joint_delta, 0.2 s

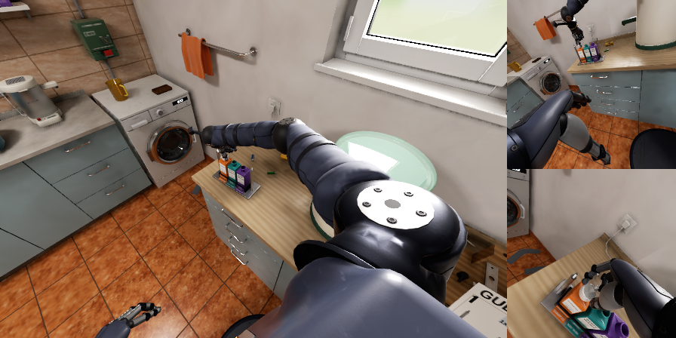R joints 70 36 -93 52 45 -67 102, 679 -419 158, 7 2 -100, 39 -92 0, 6, tips -3 32 125, 32 62 125, 7 43 71, -9 40 63, -21 40 57. L joints -21 14 0 126 53 -80 -33, 302 121 147, -18 -29 -94, -66 74 -10, 96, tips 15 12 123, 21 -106 124, 4 -106 125, -13 -107 122, -28 -104 102. Torso joints 925. Base. Head -44 47. Camera 108 -55 776, 49 -47 -73, -69 -72 0

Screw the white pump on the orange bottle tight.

R500500500500500500500495t511513498i493487496m500500499r500500500l500500500 B500500500
